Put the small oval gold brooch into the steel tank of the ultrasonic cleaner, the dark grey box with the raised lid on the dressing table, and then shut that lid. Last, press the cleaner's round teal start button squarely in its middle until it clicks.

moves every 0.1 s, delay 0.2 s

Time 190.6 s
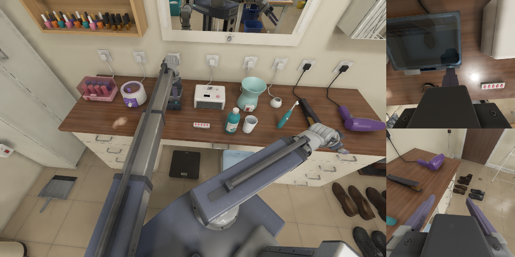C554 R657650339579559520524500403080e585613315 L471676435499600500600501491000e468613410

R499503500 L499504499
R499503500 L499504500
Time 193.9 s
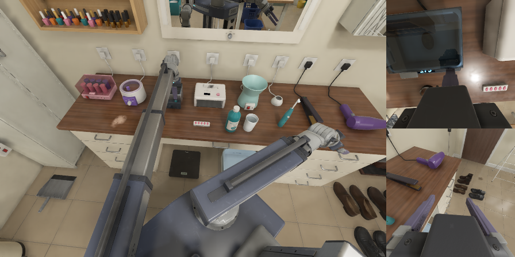C554 R657650339579559520524500403080e585613315 L471676435500600500600500491000e468613410

hold
hold
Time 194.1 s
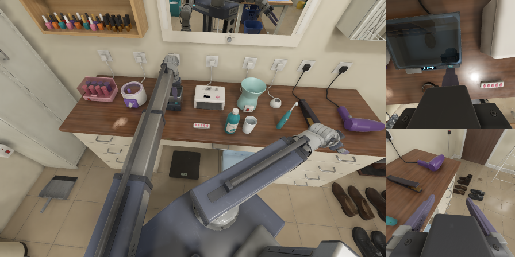C554 R657651339579559520524500403080e585613315 L471676435500600500600500491000e468613410

hold
hold
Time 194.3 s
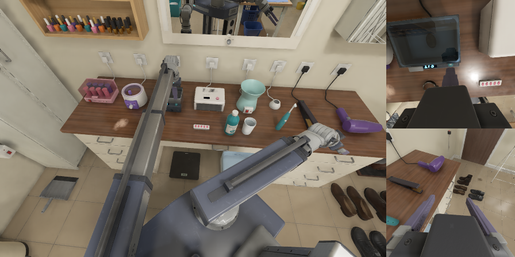C554 R657651339579559520524500403080e585614315 L471676436500600500600500491000e468614410

L499499499
L499499499500500500540
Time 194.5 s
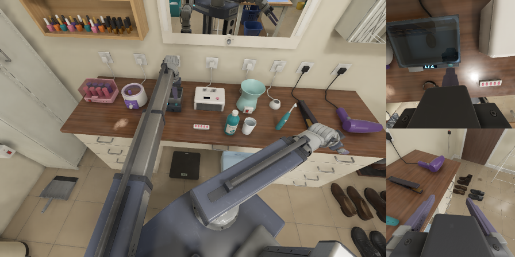C554 R657651339579559520524500403080e585613315 L471676435500600500600500491000e468613410

L498499498503500499540
L498499496507500499540
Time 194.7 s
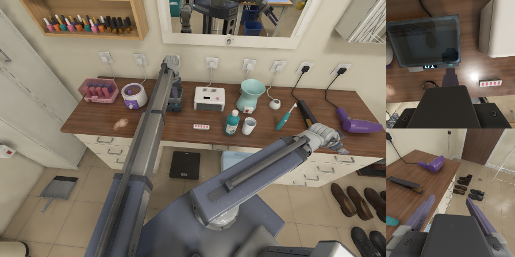C554 R657651339579559520524500403080e585614315 L471676435500600500600500491000e468614410

L497497493512500499540
L497495492516500499540
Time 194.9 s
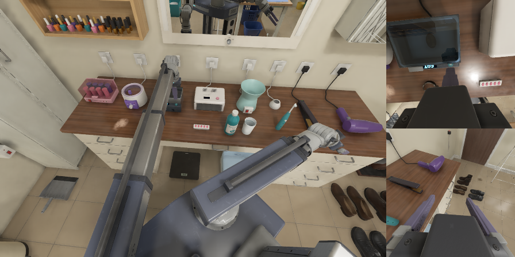C554 R657651339579559520524500403080e585613315 L471676435500600503600500491000e468613407

L497492491518500498540
L496490491518500498540
